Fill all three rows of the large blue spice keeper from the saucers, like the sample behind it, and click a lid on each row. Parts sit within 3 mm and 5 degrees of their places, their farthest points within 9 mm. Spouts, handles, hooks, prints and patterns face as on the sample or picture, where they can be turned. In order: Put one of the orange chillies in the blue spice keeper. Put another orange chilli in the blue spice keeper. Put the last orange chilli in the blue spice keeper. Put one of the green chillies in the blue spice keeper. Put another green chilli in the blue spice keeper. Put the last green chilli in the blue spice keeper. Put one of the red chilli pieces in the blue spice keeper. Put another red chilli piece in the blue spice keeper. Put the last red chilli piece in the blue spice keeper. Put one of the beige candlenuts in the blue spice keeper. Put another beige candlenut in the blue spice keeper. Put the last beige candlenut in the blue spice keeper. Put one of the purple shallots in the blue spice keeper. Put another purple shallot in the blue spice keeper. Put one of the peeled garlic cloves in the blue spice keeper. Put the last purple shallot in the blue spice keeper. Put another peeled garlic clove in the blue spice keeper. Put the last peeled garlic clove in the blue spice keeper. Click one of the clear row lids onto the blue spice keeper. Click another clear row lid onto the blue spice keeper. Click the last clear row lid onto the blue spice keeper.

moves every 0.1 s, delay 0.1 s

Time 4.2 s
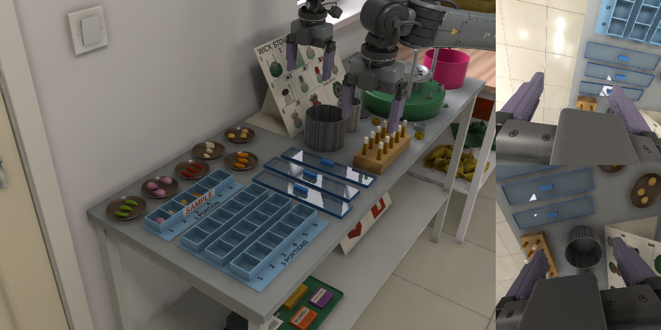C532 R540618554500600500421500561094e517527620 L564616483500600500421500561094e653575495

hold
L501500499
R499500499 L502500498
R498499496499499502500 L508502494
R497497492498499503500 L515503489
R496495486496499504500 L526505481
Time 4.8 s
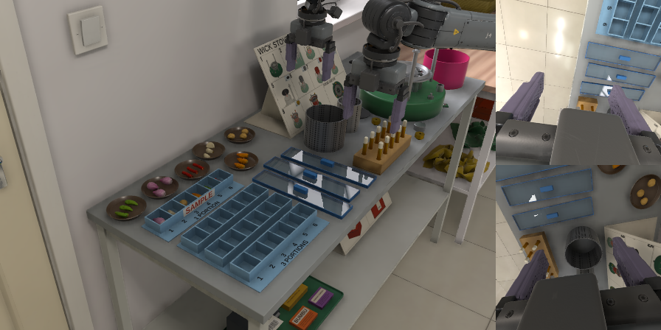C532 R540617552498600499420499561094e517528619 L567616481500600500421500561094e656576495

R494494481495498506500 L536507474
R493493477494497508500 L545509467
R492491474493497509500 L551510463
R491490472492497510500 L554511461
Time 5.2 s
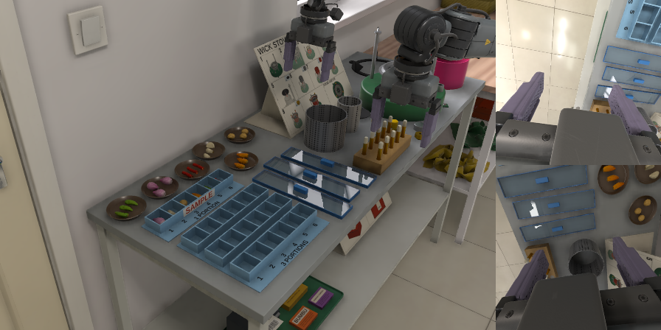C532 R537614544489599491419496558094e517531617 L583620469500600500421500561094e671579495

R490490472492497510500 L555511460
R490491472492498509500 L554510460
R490490472492498509500 L553510460
R491490473492498509500 L551510463
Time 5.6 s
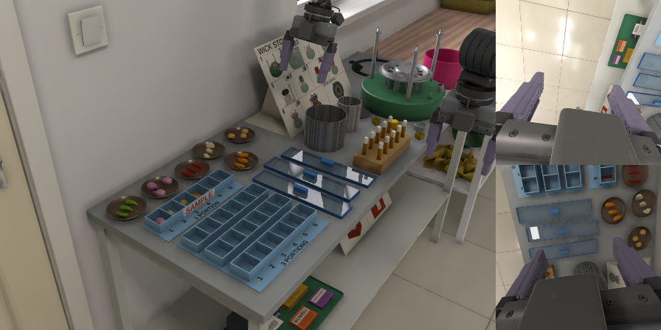C532 R533611533477595480418492556094e518535614 L604624454500600501421499561094e681580500

R493491475492498508500 L547509467
R494493481494498506500 L537508473
R495494486495499504500 L526506480
R497496491497499503500 L515503487
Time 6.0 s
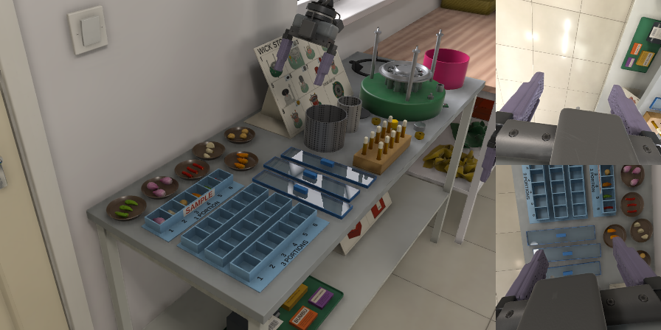C532 R530607523467589470417488555094e519537614 L625628439500600500421499561094e686580505

R499498496 L508501494
R500499498499500500500 L503501497
hold
hold
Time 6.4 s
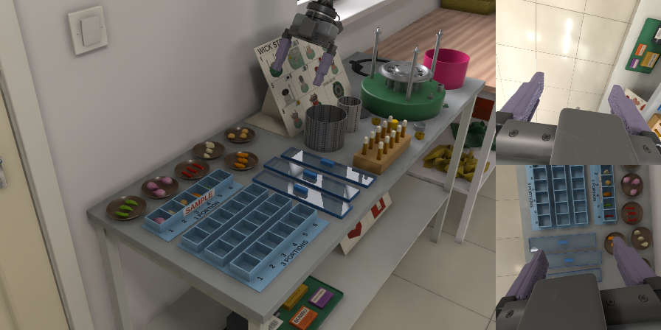C532 R529606520465587466417488555094e519536614 L629629435500600500421500561094e686580506

hold
hold
B501500497
B502501488
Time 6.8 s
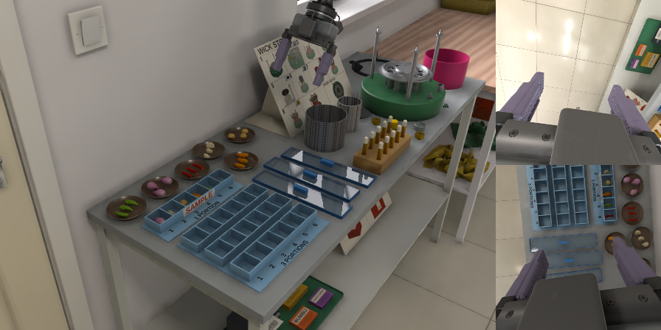C532 R529606520465587466417488555094e519536614 L629629435500600500421500561094e686580506

B504503477
B507505466
B509506455
B511507446
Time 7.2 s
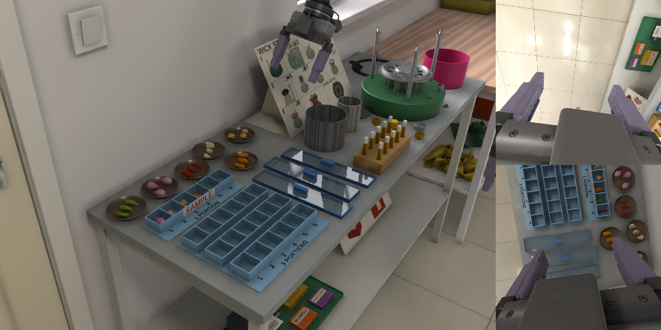C532 R526606528462587470423488563094e526536623 L618629433500600500427500569094e681580498

B512508438
B513508432
B515508427
B515509424
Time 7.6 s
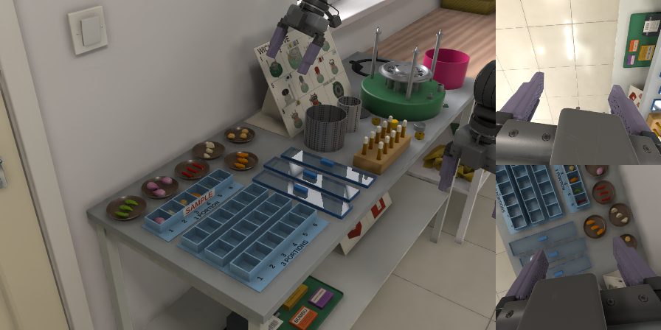C532 R524606542457587477435488575094e538536634 L597629433500600500440500580094e673580487

B515509422
B515509423
B515509425
B514509429
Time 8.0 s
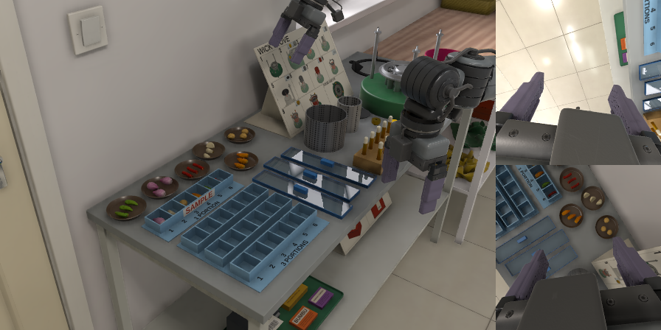C532 R524606561453587488455488588094e560536647 L570629438500600500461500592094e656580473

B513508435
B512507443
B510506451
B507505461
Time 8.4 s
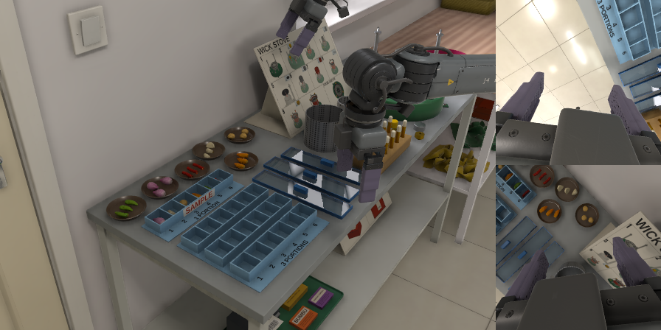C532 R528606578451587498474488596094e584536655 L548629448500600500481500598094e637580463

B505503471
L501500500 B503502483
B502501493
B502501493
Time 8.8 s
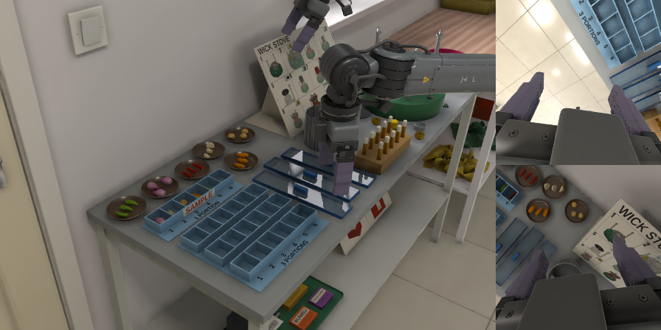C532 R530606582451587501480488597094e590536656 L542629451500600500487500599094e632580461

B505502484
B509504471
B512505460
B515505450
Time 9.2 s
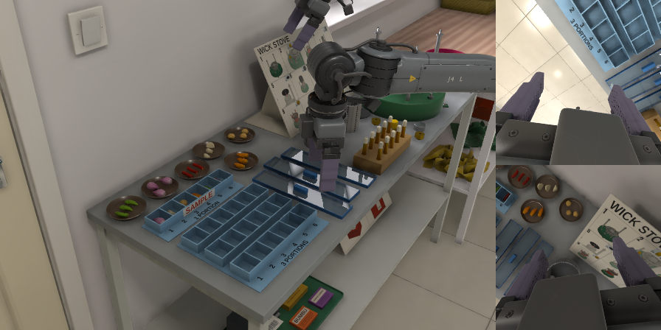C532 R532606588452587505488488598094e598536657 L533628456500600500495500600094e623580459

B518506441
B520507434
B522508429
B523508425
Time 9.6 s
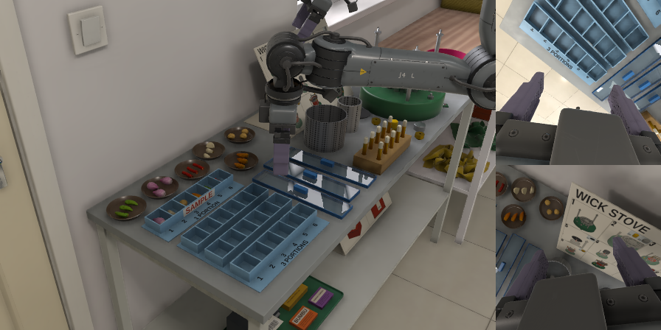C532 R538606602454587514507488599094e616536656 L513629472500600500514500599094e602580458

B523508423
B523508422
B523508424
B522507428
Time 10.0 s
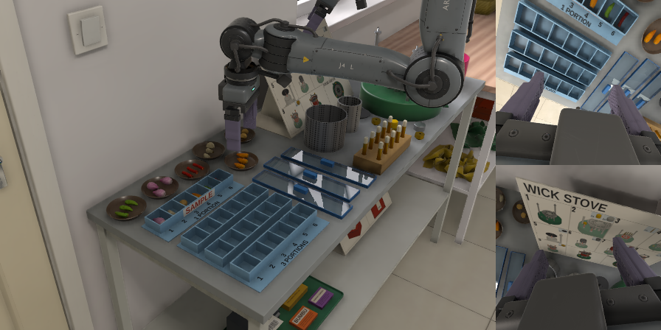C532 R549606616458587525530488595094e637536651 L494629496500600500537500593094e577580461

B521507433
B518506439
B516506447
B513505457
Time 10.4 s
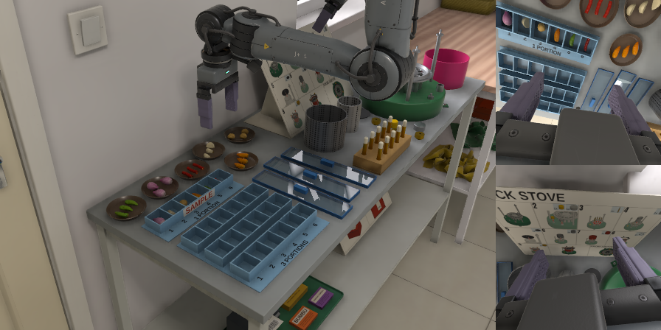C532 R558606625463587531546488588094e650536645 L484628516500600500553500585094e562580466

B510504467
B506502478
B503501489
hold
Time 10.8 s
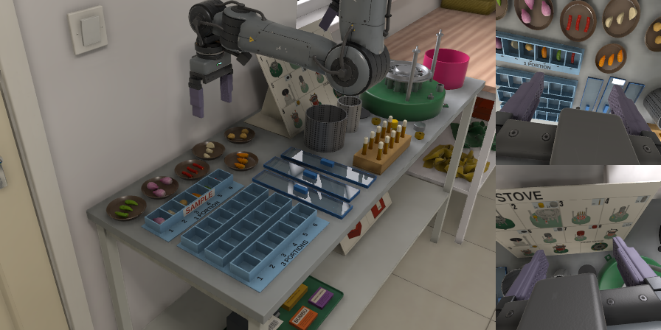C532 R564606629466587535554488584094e658536640 L481628527500600500560500580094e552580471

hold
hold
hold
hold
R500501500 L500501500
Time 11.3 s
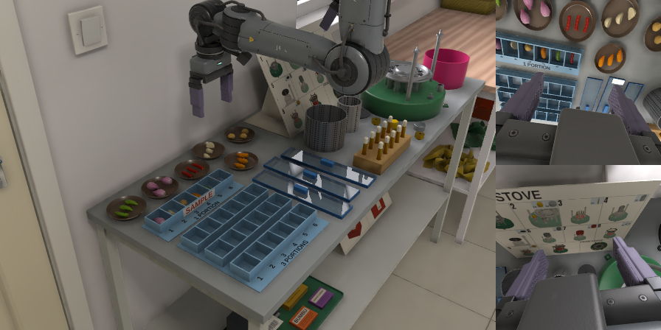C532 R564606629466587535554488583094e659536640 L481629527500600500560500580094e552580472

R500507500e500507500 L500507500e500507500
R500515500e500516500 L500515500e500516500
R500521500e501520500 L500521499e500521500
R500523500e501520500 L500523500e500521500
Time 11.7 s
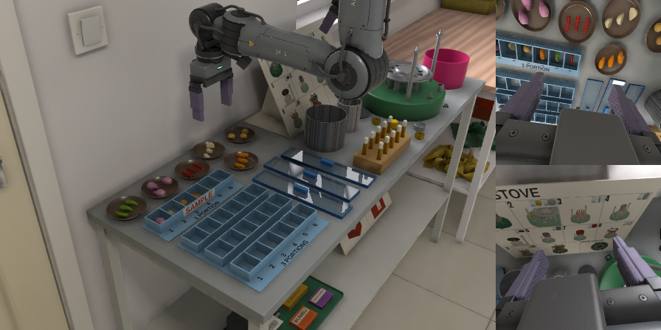C532 R564611629466587535554488584094e659542639 L481633527500600500560500580094e552585472

R501521500e500520500 L500521500e500521500
R500515500e499518500 L500514500e500518500
Re499509500 L500506500e500509500
hold
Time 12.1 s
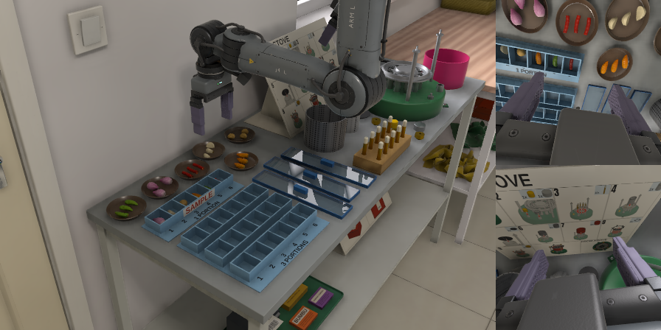C532 R564618629466587535554488583094e659548640 L481641527500600500560500580094e552592472

hold
hold
hold
L505502505500499500500
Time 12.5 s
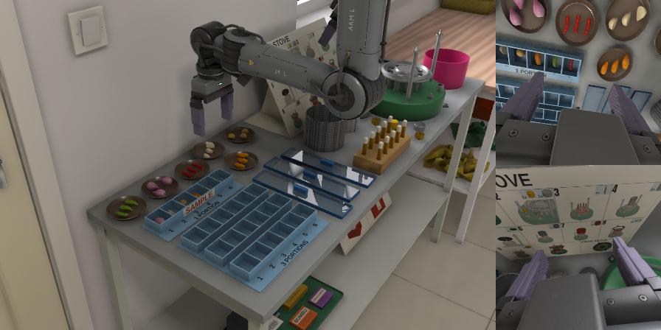C532 R564618629466587535554488583094e659548640 L481641527500600500560500580094e552592472

L511504513500498500460
L520511524500496500460
L528518534500495500460
L530524536500495500500
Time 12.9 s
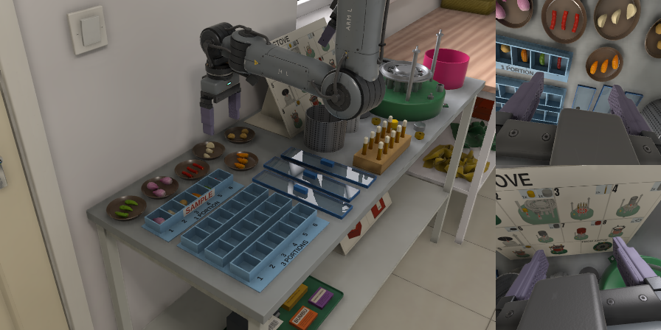C532 R564618629466587535554488583094e659548640 L487645535500600500556500583094e551592471

L526527531500495500500
L517529519501497500460
L507528508501499500460
L502525501500500499465
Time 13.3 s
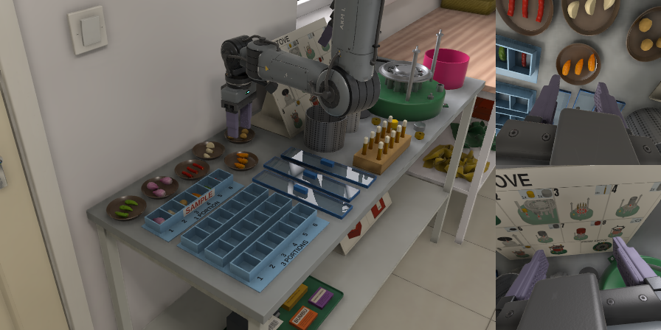C532 R564618629466587535554488583094e659549640 L496657546500600500552500586044e549592473

L500520500
L500513500501500500500
L500507500
hold
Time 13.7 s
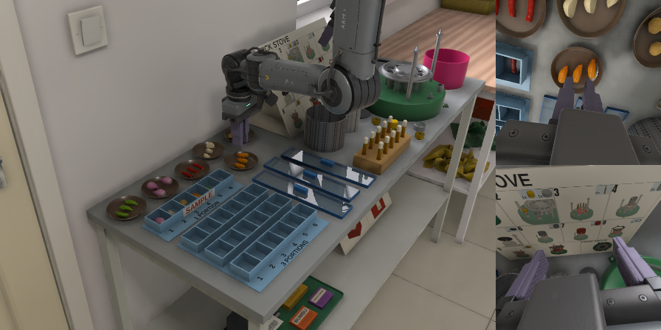C532 R564618629466587535554488583094e659549640 L497664546500600500552500586016e550592476

L500500500
hold
hold
L501503499500501500500
L503506497500503500500
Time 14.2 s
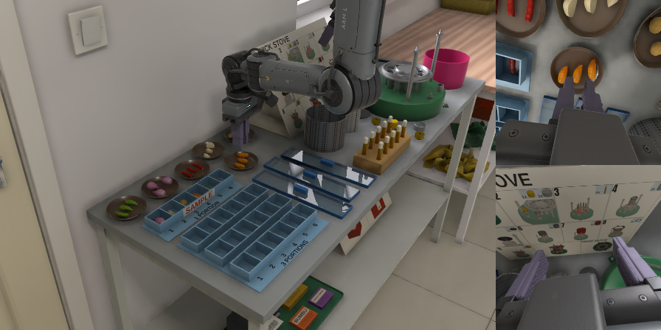C532 R564618629466587535554488583094e659548640 L497665546500600500552500586016e551592476

L505513496500504500500
L505518496500504500500
L503521497500503500500
L501520499
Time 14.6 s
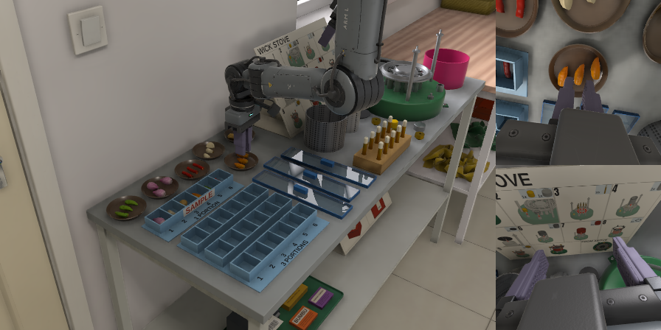C532 R564618629466587535554488583094e659548640 L499671545500600500556500583016e552592475

L500514501
L500508501
hold
L500501499
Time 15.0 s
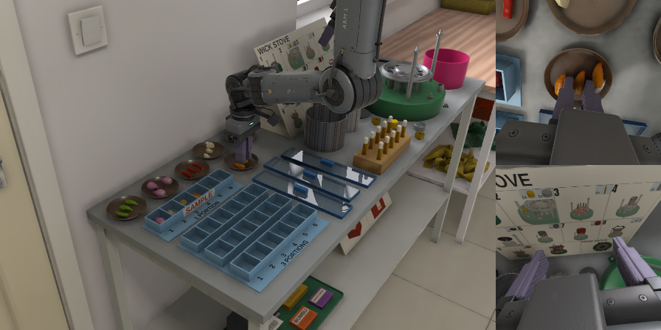C532 R564618629466587535554488583094e659548640 L499676545500600500557500582016e551592477

L500500499
L500500499
hold
hold
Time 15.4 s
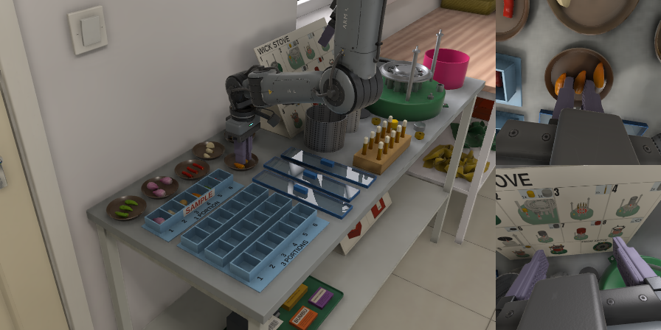C532 R564618629466587535554488583094e659548640 L499676544500600500557500582016e551592477

L500500501
hold
hold
L501500500
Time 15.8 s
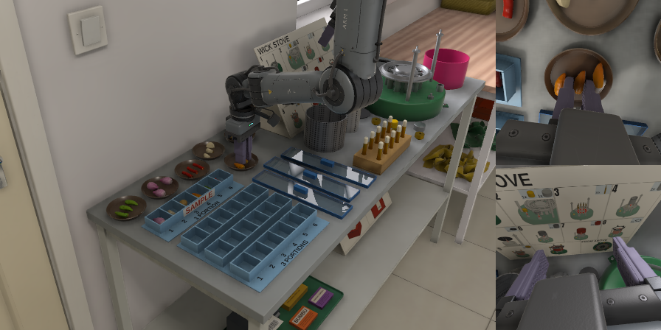C532 R564618629466587535554488583094e659548640 L499676544500600500557500582016e551592477

hold
hold
hold
Le496501497
Le492501494
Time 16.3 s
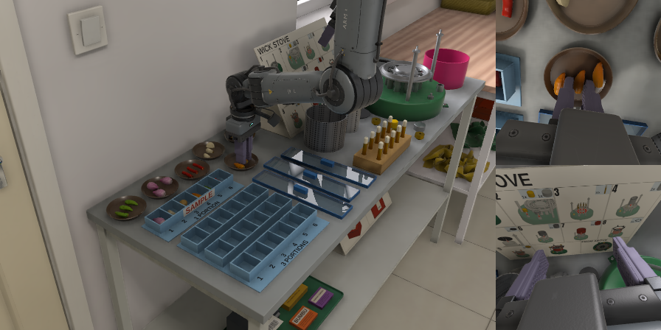C532 R564618629466587535554488583094e659549640 L499677545500600500557500582016e551592476

hold
R500500500 Le493500495
L500500502507500495500
L498500500515500490500e526499518
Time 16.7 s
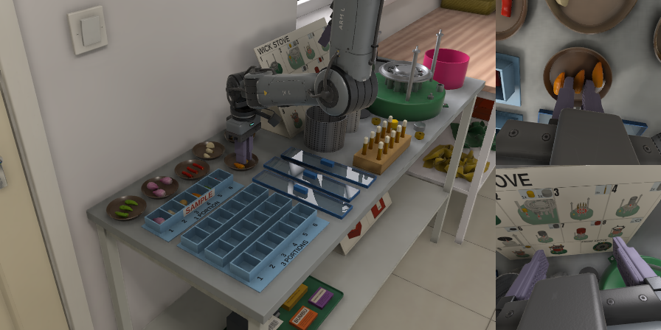C532 R564618629466587535554488583094e659549640 L498676545503600504557495582016e550592476

L502501499515500490500
L502502499509500493500
L501502501504500497500
L500501501502500499497
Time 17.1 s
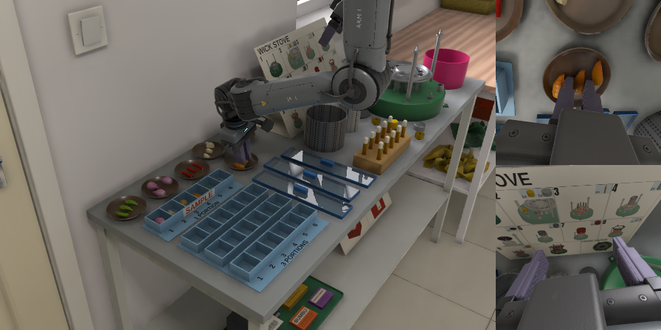C532 R564618629466587535554488583094e659549640 L499677545513597519555477580016e557592483

L500501499500500500500
hold
hold
hold
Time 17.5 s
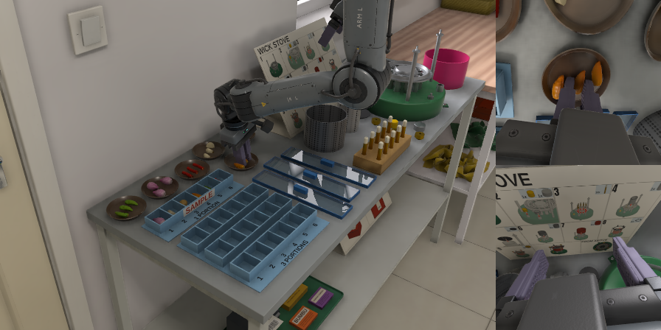C532 R564618629466587535554488583094e659549640 L499677545514597519555476580014e557592483

hold
hold
L499496500
L500490500
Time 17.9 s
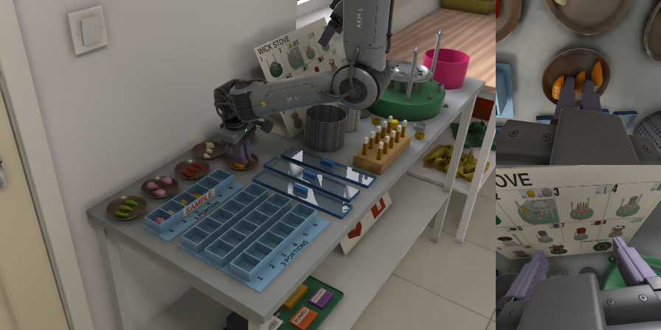C532 R564618629466587535554488583094e659549640 L499677545514597519555477580014e557592483

L501483499
L501477498
L503476492
L505480483499500501500
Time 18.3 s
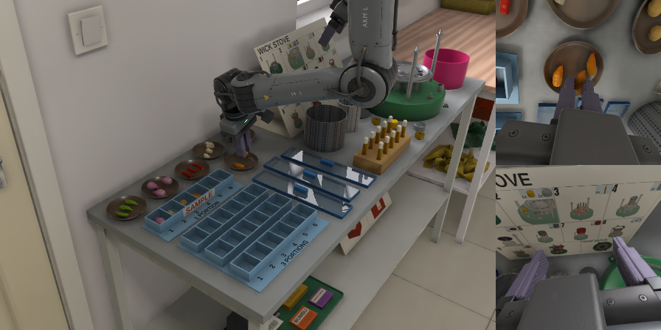C532 R564618629466587535554488583094e659549640 L499669544513597519555476580014e561591484

L510489469497500502500
L513497455496499502500
L516500443496499502500
L519501437496500503500
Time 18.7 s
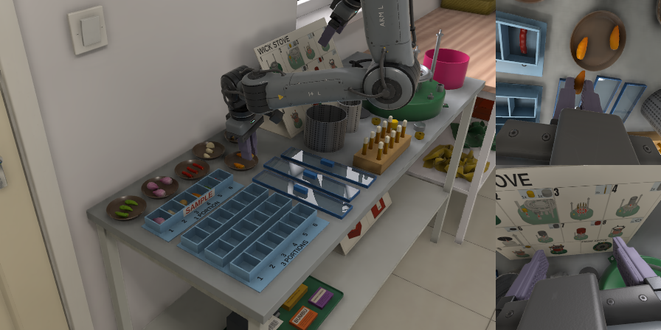C532 R564618629466587535554488584094e659549640 L505664524510598515555482581014e574588475

L520501433495500503500
L520500431495499503500
L520500431495499503500
L520501432495499503500e526479471
